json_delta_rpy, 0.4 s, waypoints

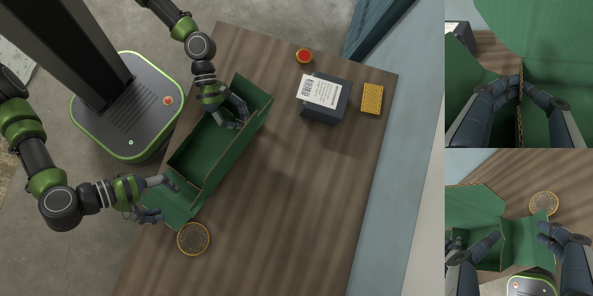R 575 -184 130, 59 28 -76, 4 -95 -32, 59, tips 0 -39 145, 12 38 147, -12 37 146. L 585 115 49, 90 0 -44, 1 -100 0, 0, tips 0 9 144, 12 -5 146, -12 -5 146. Base. Camera 710 -117 929, -14 15 -98, 78 63 -1

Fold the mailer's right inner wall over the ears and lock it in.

{"right": {"position": {"x": 1.0, "y": -27.1, "z": -53.8}, "rotation": {"roll": 6.5, "pitch": 1.2, "yaw": 0.2}, "thumb": {"thumb_x": 0.0, "thumb_y": -0.4, "thumb_z": -0.3}, "index": {"index_x": 0.0, "index_y": -0.5, "index_z": 0.0}}, "left": {"position": {"x": 0.2, "y": -2.3, "z": -6.8}, "rotation": {"roll": 0.2, "pitch": -2.0, "yaw": 0.4}, "thumb": {"thumb_x": 0.0, "thumb_y": -18.7, "thumb_z": -9.7}, "index": {"index_x": 0.0, "index_y": 14.6, "index_z": -7.1}, "middle": {"middle_x": 0.0, "middle_y": 14.7, "middle_z": -6.6}}}
